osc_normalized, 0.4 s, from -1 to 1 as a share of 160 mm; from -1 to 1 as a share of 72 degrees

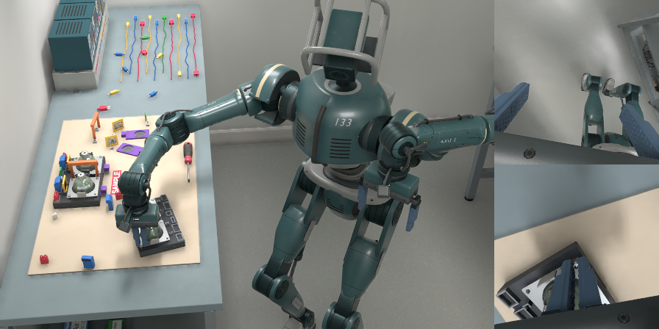R 575 -290 50, 0 0 -100, 61 -79 0, 7. L 365 316 323, 0 0 -100, 0 -100 0, 110. Base. Camera 1443 740 1339, -63 -48 -61, -60 80 -1

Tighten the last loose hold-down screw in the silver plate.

[0.002, -0.001, 0.000, 0.005, 0.001, -0.658, 1.00, 0.000, 0.000, 0.000, 0.000, 0.000, 0.000, -1.00, 0.000, 0.000, 0.000]
